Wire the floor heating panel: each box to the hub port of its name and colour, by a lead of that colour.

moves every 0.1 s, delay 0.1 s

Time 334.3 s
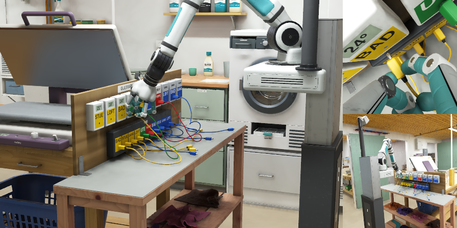C510 R462596774452585523577553464039t500528600i513498644m516522608r484522608l488499642e548459767

R497505503
R496504503
R497502503
R497500503
R496500503
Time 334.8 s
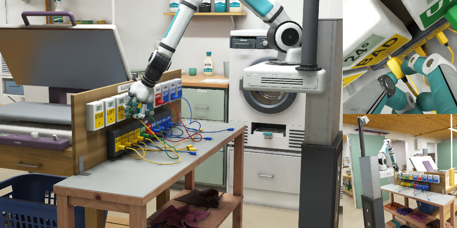C510 R459598775452585522577553465039t500528601i513498644m516522608r484522608l488499642e546460767

R495499503
R493499504500500500500
R493498504
R493498504
R495499503
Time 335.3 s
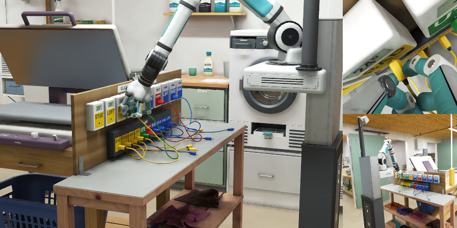C510 R457597776452585522578553465039t500528600i513502643m516522608r484522608l488502642e545461768

hold
hold
R497501503
R496501503
hold
hold
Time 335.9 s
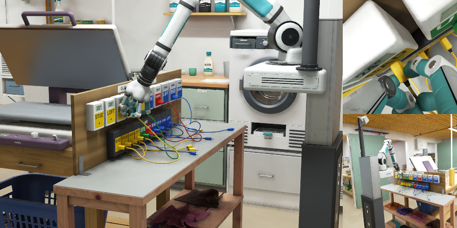C510 R456597776452585522578553465039t500528601i513503642m516522608r484522608l489504641e545462768

R500501501
R502502500
R502502500
hold
hold
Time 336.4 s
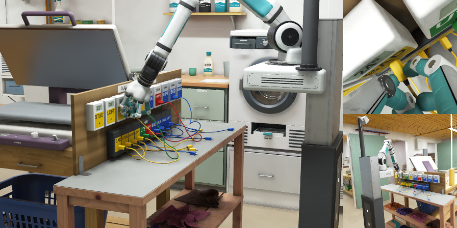C510 R456597776452585522577553465039t500528600i513502642m516522608r484522608l489503641e545462768

Ri501498498l497498499
Ri507496500l493496500
Ri507496500l493496500
Ri507496499l493496500
Ri507496502l492496503
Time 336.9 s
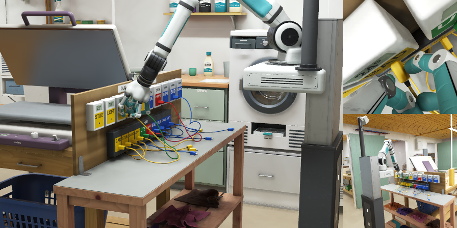C510 R456597776452585522577553465039t500528600i519498642m516522608r484522608l483499641e545462768

Ri502497503l497496504
Ri497498502l502498503
Ri496499502l503499502
Ri498499502l502499502
Ri499499502
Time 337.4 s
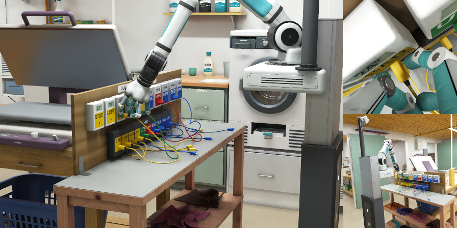C510 R456597776452585522577553465039t500528600i520494645m516522608r484522608l480495645e545462768

hold
hold
hold
R502501501
R503501501
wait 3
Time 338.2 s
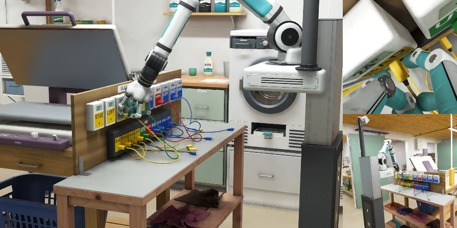C510 R456598776452585522577553465039t500528600i519494646m516522608r484522608l480494646e545461768

R509495498
R518489495499502499500
R526485494498508497500
R533485495497513495500
R540487499497516494500
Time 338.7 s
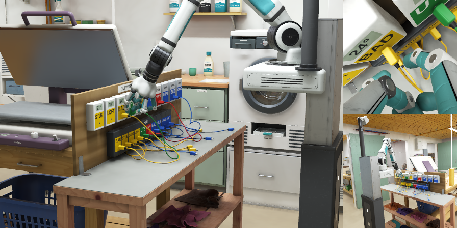C510 R464593774456587524576550458039t500528600i519494646m516522608r484522608l480494646e550457767

R545490505496517494500
R549493514496517494500
R550496522496517495500
R548499529496516496500
R546501533497514497500
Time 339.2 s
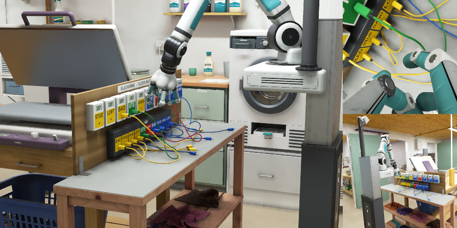C510 R489588780472592528564540434039t500528600i519494646m516522608r484522608l480494646e562448768

R543502535497513497500
R541503537498512498500
R540505540498512498500
R539507541498511498500
R536507542499511499500
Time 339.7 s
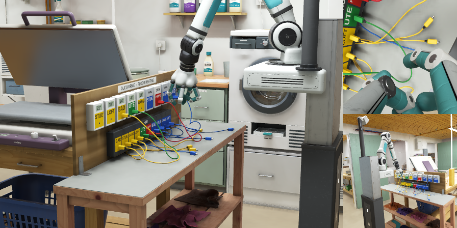C510 R511589800483594528548533419039t500528600i519494646m516522608r484522608l480494646e571443777

R535508543499510499500
R534509544500510499500
R533509545500510499500
R531510545500510500500
R530511546500510500500
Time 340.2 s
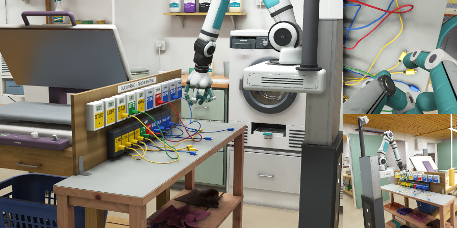C510 R529593823490595529532531411039t500528601i519494646m516522608r484522608l480494646e574442787

R529512546500510500500
R527512547501510500500
R525514548501510500500
R523515548501511500500
R521516548502511500500
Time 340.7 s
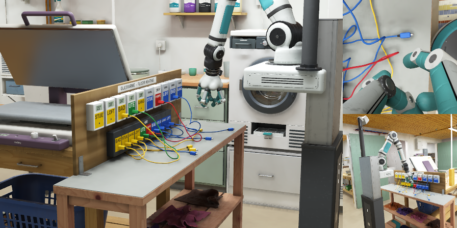C510 R543600848495595530515530406039t500528600i519494646m516522608r484522608l480494646e575446803

R520517548502511500500
R518519549502512500500
R514521549503513500500
R510523548504514499500
R505525547504516499500
